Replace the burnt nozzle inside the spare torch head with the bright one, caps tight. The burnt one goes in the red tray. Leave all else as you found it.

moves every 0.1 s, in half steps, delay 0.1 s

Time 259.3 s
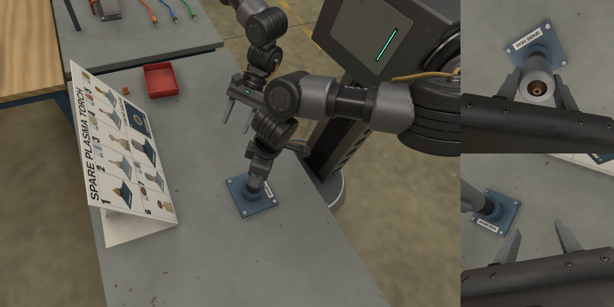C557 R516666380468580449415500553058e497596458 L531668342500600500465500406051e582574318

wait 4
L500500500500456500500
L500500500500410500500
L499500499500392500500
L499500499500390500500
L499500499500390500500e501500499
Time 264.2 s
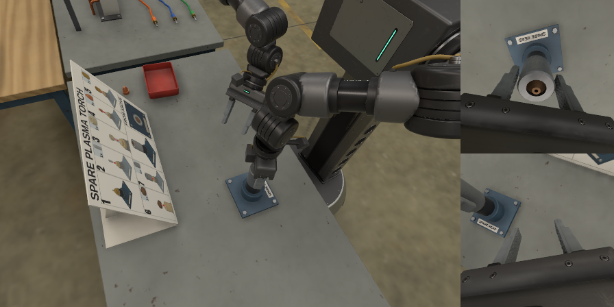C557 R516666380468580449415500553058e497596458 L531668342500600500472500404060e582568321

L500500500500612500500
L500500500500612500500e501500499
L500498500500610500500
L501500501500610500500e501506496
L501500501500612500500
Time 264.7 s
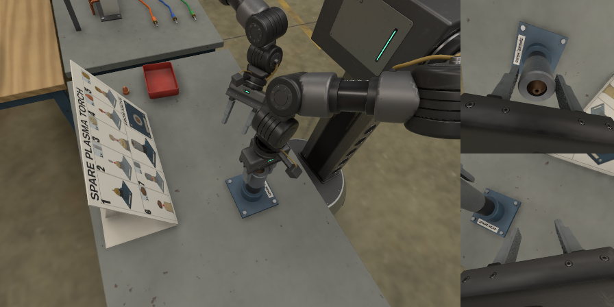C557 R516666380468580449415500553058e497596458 L531668341500600500406500466060e582568321

L500500500500610500500
L500498500500604500500
L500498500500564500500
L500500500500524500500
L500500500
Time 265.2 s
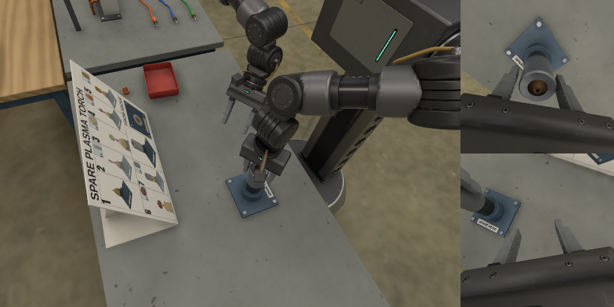C557 R516666380468580449415500553058e497596458 L531668341500600500416500554060e582566323

L501500499500500500460
L500500500500498500460
L500500500500498500460
L500500500500500500460
L503500500500500500490
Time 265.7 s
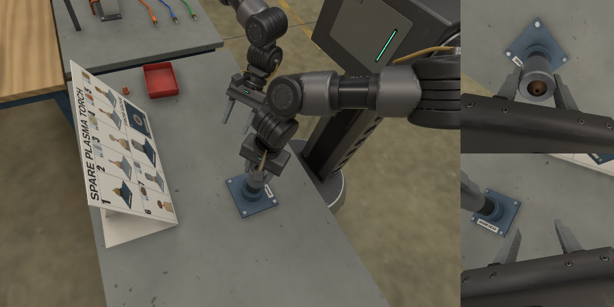C557 R516666380468580449415500553058e497596458 L531668341500600500416500554050e582566323

L503500500500500500490
L503500500500500500490
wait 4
L501500501500454500500
L503500500500408500500
L501500501500390500500
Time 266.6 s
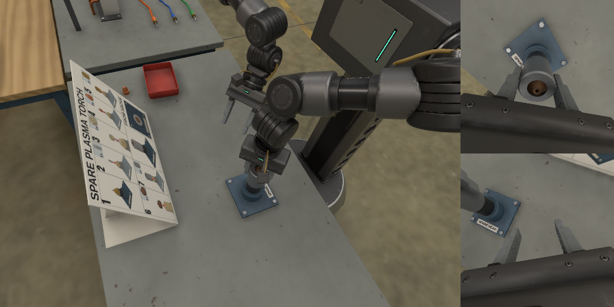C557 R516666380468580449415500553058e497596458 L531668341500600500403500523050e582568321

L501500501500390500500
L500500500500388500500
L500500500500388500500
L500500500500390500500
L500500500500388500500
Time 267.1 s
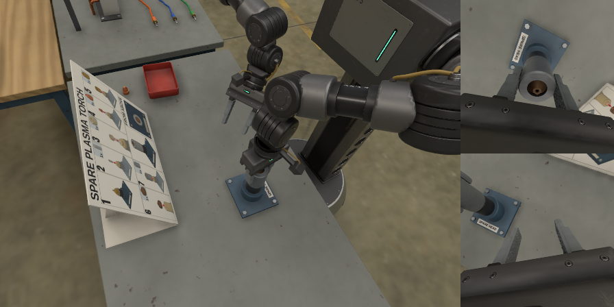C557 R516666380468580449415500553058e497596458 L531668341500600500430500428050e583574318

L500500500501388501500e501516490
L500500500501386501500
L500500500500388500500e501506496
L499500499500388500500e501500499
L499500499500388500500e501502499
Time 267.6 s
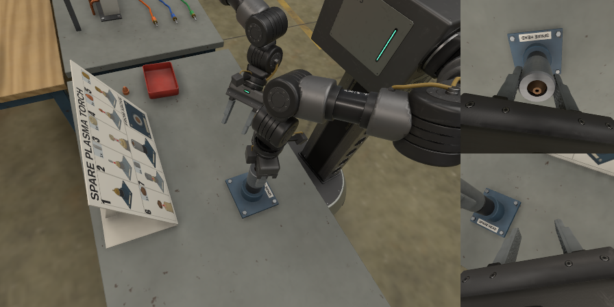C557 R516666380468580449415500553058e497596458 L531668342500600500528500404050e582577316

L499500499500390500500e501500499
L499500499500390500500
L499500499500388500500e501494501
L500500497500388500500
L500500497500390500500e501498499
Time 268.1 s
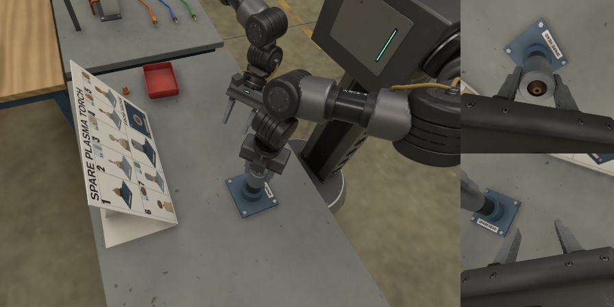C557 R516666380468580449415500553058e497596458 L531667342500600500597500475050e583578316

L500500497500388500500e501492501
L500500497500388500500
L500500497500388500500e500500500
L500500497500388500500
L501500499500390500500e500492503
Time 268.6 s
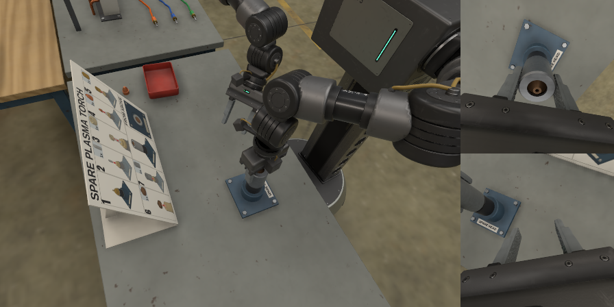C557 R516666380468580449415500553058e497596458 L531667342500600500570500571050e583578316

L501500499500390500500
L501500499500390500500e500494503
L501500499500388500500e500494503
L501500499500388500500
L501500499500398500510
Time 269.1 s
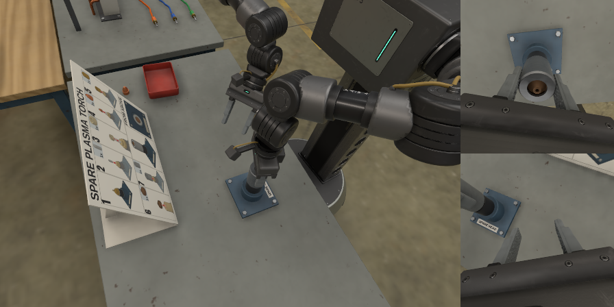C557 R516666380468580449415500553058e497596458 L531667342500600500484500599050e583577316

L501500499500436500500
L503500500500476500500
hold
L500498503500508500500
L499498501500548500500e499486507
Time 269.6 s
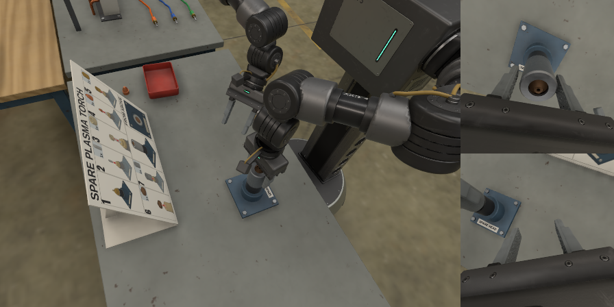C557 R516666380468580449415500553058e497596458 L531667341500600500448500585060e583580315

L500500500500588500500
L501500499500606500500
L500500500500612500500e497478511
L500500500500612500500
L500498500500610500500
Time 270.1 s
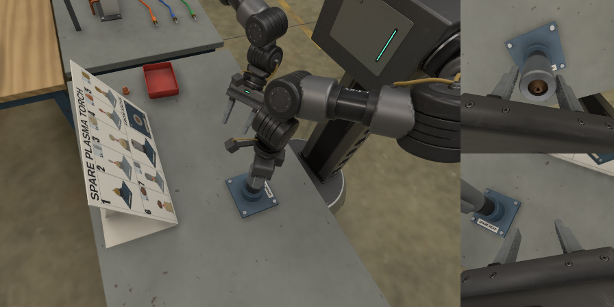C557 R516666380468580449415500553058e497596458 L531667341500600500540500592060e583574317

L500498500500612500500e497478514
L500500500500612500500
L500500500499610501500
L501500501500610500500
L500498500500612500500e500490506
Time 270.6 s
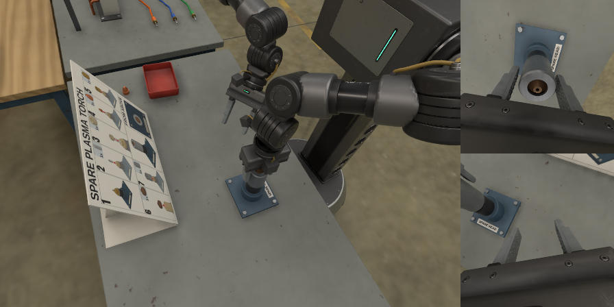C557 R516666380468580449415500553058e497596458 L531667341500600500599500512060e582569320

L500498500500612500500e500500500
L500500500500610500500
L500502500500612500500e500496503
L500500500500612500500e501500499
L501498501500610500500
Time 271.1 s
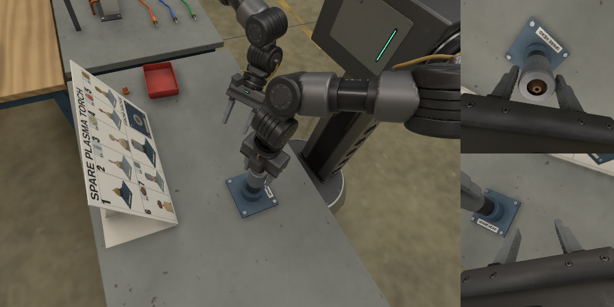C557 R516666380468580449415500553058e497596458 L531667341500600500561500420060e582568321

L500500500500612500500e503500497
L500500500500610500500
L500500500500610500500e501504496
L500498500500610500500
L500500500500612500500e501504496
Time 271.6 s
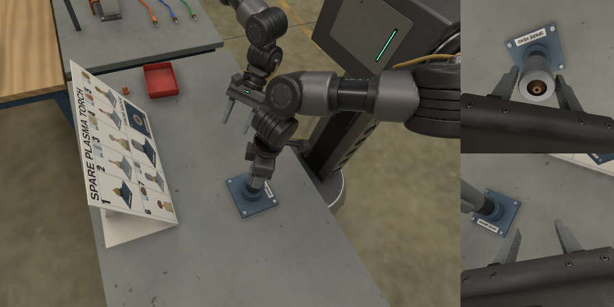C557 R516666380468580449415500553058e497596458 L531667341500600500462500408060e582568321

L500500500500610500500
L500500500500612500500e501502499
L500500500500612500500
L501500501500610500500e500504497
L500498500500610500500
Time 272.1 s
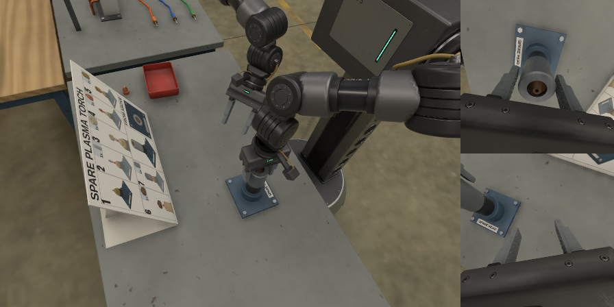C557 R516666380468580449415500553058e497596458 L531667341500600500401500487060e582568321

L500500500501610499500
L500500500500602500500
L500498500500566500500
L500498500500524500500
L500500500
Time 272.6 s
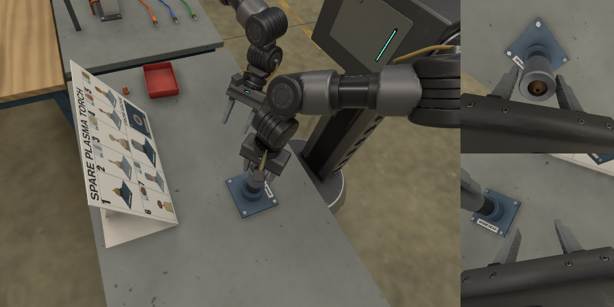C557 R516666380468580449415500553058e497596458 L531667341500600500416500554060e582566323

L500500500500500500460
L500500500500500500460
L500500500500500500460
L501500501500498500460
L503500500500498500490
